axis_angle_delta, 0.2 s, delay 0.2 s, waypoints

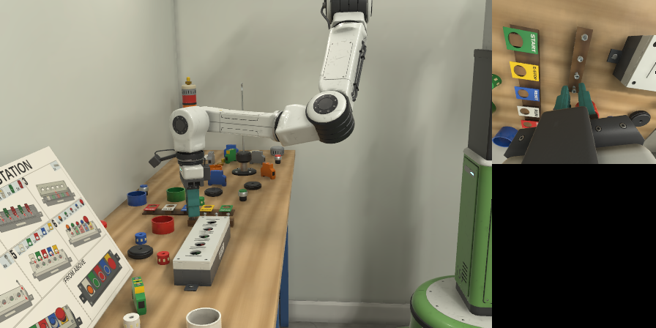R 725 218 41, 0 0 -100, -34 94 0, 19. Base. Camera 435 1451 459, 12 -97 -23, -99 -12 -3

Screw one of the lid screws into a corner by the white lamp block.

position: 0.0 0.0 0.0; rotation: 0.02 1.00 -0.02 0.4; gripper: 0.2
base: 0.0 0.1 0.0
